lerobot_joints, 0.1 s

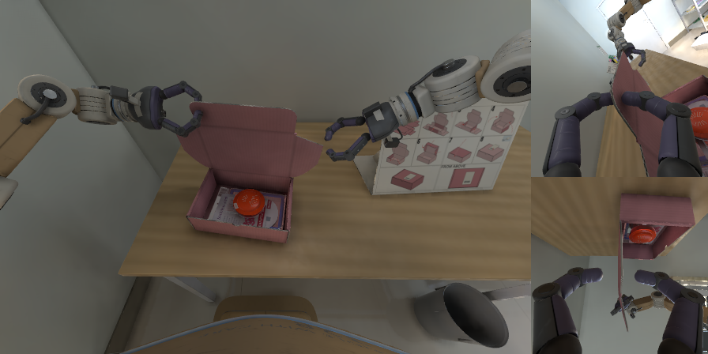R joints 117 49 -112 101 -34 33 -11, 454 -147 213, 12 74 -67, -99 15 -2, 38, tips 0 -29 130, 0 26 130. L joints 71 41 -48 72 -59 54 97, 477 137 299, -3 -100 0, -77 2 -64, 2, tips 0 11 130, 0 -8 131. Torso joints 437. Base. Head 0 49. Camera 105 0 503, 65 0 -76, 0 -100 0
{"right_j1.pos": 117.2, "right_j2.pos": 48.9, "right_j3.pos": -112.5, "right_j4.pos": 100.9, "right_j5.pos": -34.0, "right_j6.pos": 32.9, "right_j7.pos": -10.8, "right_grip.pos": 30, "right_thumb_x.pos": 0.0, "right_thumb_y.pos": -28.6, "right_thumb_z.pos": 130.0, "right_index_x.pos": 0.0, "right_index_y.pos": 26.4, "right_index_z.pos": 129.9, "left_j1.pos": 70.8, "left_j2.pos": 41.3, "left_j3.pos": -47.5, "left_j4.pos": 72.2, "left_j5.pos": -59.0, "left_j6.pos": 54.1, "left_j7.pos": 97.0, "left_grip.pos": 1, "left_thumb_x.pos": 0.0, "left_thumb_y.pos": 10.6, "left_thumb_z.pos": 130.2, "left_index_x.pos": 0.0, "left_index_y.pos": -7.8, "left_index_z.pos": 131.4, "t1.pos": 437.2, "forward.pos": 0.0, "left.pos": 0.0, "turn_left.pos": 0.0, "pan.pos": 0.1, "tilt.pos": 49.0}

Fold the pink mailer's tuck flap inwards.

{"right_j1.pos": 117.1, "right_j2.pos": 48.7, "right_j3.pos": -112.5, "right_j4.pos": 100.6, "right_j5.pos": -34.0, "right_j6.pos": 33.1, "right_j7.pos": -10.8, "right_grip.pos": 32, "right_thumb_x.pos": 0.0, "right_thumb_y.pos": -28.7, "right_thumb_z.pos": 130.2, "right_index_x.pos": 0.0, "right_index_y.pos": 28.3, "right_index_z.pos": 130.3, "left_j1.pos": 65.0, "left_j2.pos": 44.7, "left_j3.pos": -48.1, "left_j4.pos": 78.7, "left_j5.pos": -49.9, "left_j6.pos": 55.9, "left_j7.pos": 77.3, "left_grip.pos": 0, "left_thumb_x.pos": 0.0, "left_thumb_y.pos": -1.3, "left_thumb_z.pos": 121.7, "left_index_x.pos": 0.0, "left_index_y.pos": 12.7, "left_index_z.pos": 115.5, "t1.pos": 436.9, "forward.pos": 0.0, "left.pos": -0.1, "turn_left.pos": 0.0, "pan.pos": 0.1, "tilt.pos": 49.0}
